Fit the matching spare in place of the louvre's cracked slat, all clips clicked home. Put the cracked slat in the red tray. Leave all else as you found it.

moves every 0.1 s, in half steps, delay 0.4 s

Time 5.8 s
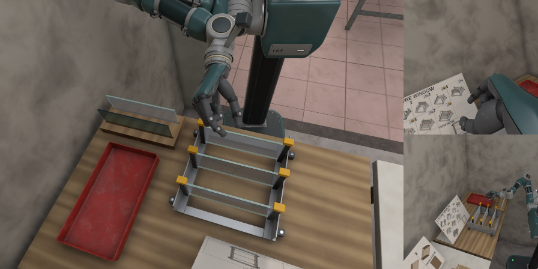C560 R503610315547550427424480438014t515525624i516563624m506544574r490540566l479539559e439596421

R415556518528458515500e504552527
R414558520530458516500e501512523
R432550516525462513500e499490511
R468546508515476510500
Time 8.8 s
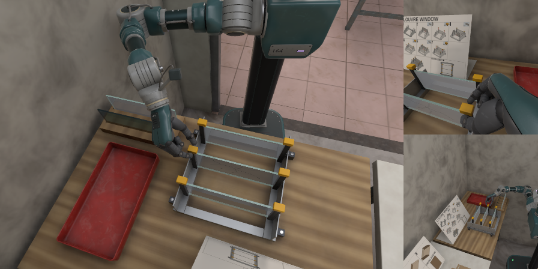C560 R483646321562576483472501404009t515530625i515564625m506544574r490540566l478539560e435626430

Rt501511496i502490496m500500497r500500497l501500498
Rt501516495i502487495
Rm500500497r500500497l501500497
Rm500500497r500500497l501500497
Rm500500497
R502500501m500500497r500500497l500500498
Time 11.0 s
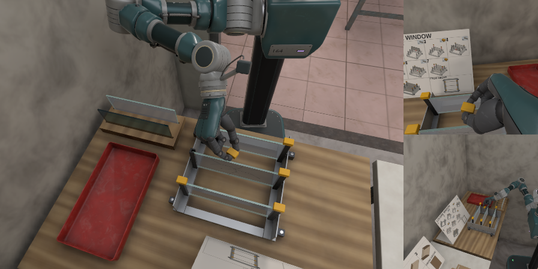C560 R513632310547577457431501427004t515534624i515562625m506545563r490543556l478542551e445593397

R589506473500540500500
R591506474500542500500
R592506473500540500500
R589510473500540500500
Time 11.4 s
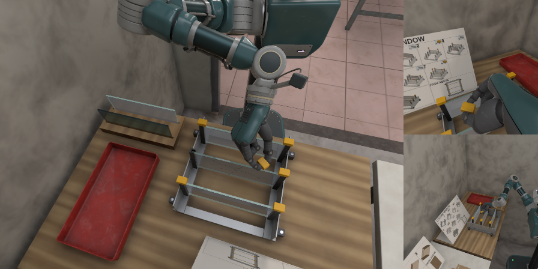C560 R531633303533577445413501450004t515534624i515562625m506545563r490543556l478542551e468578373

R580526475500536500500
R570546479500532500500
R557572483498526499500
R549592485498520499500
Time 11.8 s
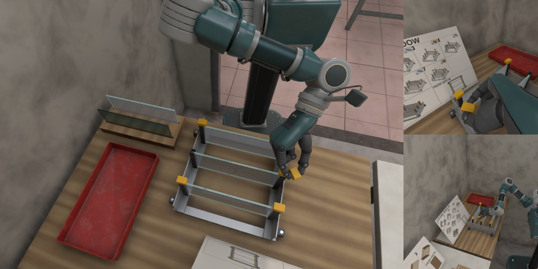C560 R546634297517577438403500474004t515534624i515562625m506545563r490543556l478542551e490575360

R541604488500518500500e567576464
R536604488500516500500e550602461
R530596491500512500500e532614465
R523586494498508499500e520608475
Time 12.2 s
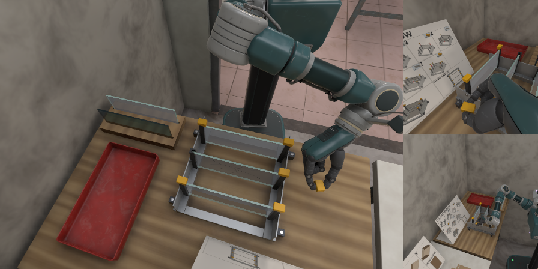C560 R561645292501577436400500499004t515534624i515562625m506545563r490543556l478542551e517585348

R517570498498504499500e515584485
R510556499e505568491
R505538498e503550495
R503524499e499534497
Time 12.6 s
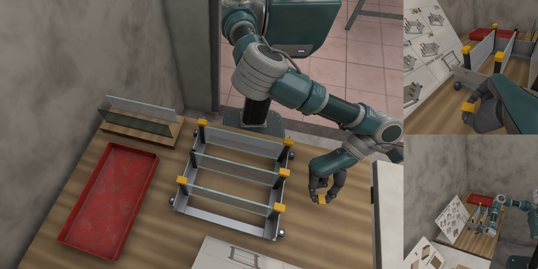C560 R568666289494577437400500510004t515534624i515562625m506545563r490543556l478542551e525606341

R502510501e498514499
R501504503
hold
hold
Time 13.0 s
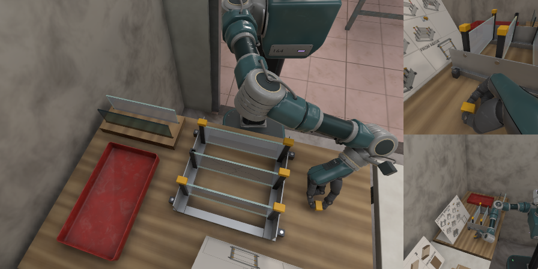C560 R570676289493577436401500511004t515534624i515562625m506545563r490543556l478542551e526618340

hold
hold
R499500502
hold
hold
R499502502
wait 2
R502502501500502500500
